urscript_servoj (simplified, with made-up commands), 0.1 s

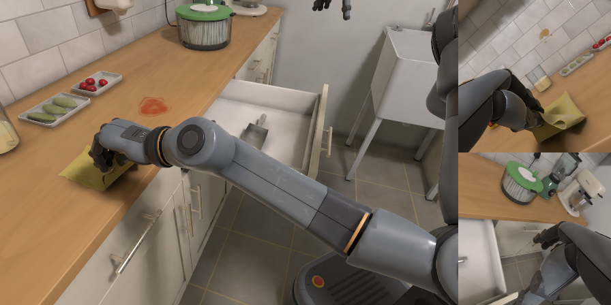R joints 84 45 -54 101 -119 95 -112, 530 17 393, 0 0 -100, 100 0 0, 96, tips 17 -13 122, 29 106 124, 6 107 125, -18 107 121. L joints -43 32 35 115 4 -28 49, 321 694 223, 41 39 -83, -58 -59 -56, 0, tips 15 -37 125, 24 -50 125, 6 -49 126, -13 -47 121. Torso joints 671. Camera -120 679 570, 68 -36 -64, -44 -90 3
right: servoj([1.4715, 0.7841, -0.9380, 1.7703, -2.0722, 1.6590, -1.9610])
right: rq_move(0)
right: set_thumb([0.017, -0.013, 0.122])
right: set_index([0.029, 0.106, 0.124])
right: set_middle([0.006, 0.107, 0.125])
right: set_ring([-0.018, 0.107, 0.121])
left: servoj([-0.7474, 0.5526, 0.6077, 2.0116, 0.0663, -0.4917, 0.8559])
left: rq_move(255)
left: set_thumb([0.015, -0.037, 0.125])
left: set_index([0.024, -0.050, 0.125])
left: set_middle([0.006, -0.049, 0.126])
left: set_ring([-0.013, -0.047, 0.121])
set_torso([0.671])

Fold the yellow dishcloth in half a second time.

right: servoj([1.4711, 0.7838, -0.9385, 1.7691, -2.0725, 1.6583, -1.9620])
left: servoj([-0.7847, 0.8332, 0.6199, 1.9475, 0.3505, -0.6540, 0.8606])
left: set_thumb([0.018, -0.054, 0.120])
left: set_index([0.023, -0.042, 0.122])
left: set_middle([0.006, -0.045, 0.123])
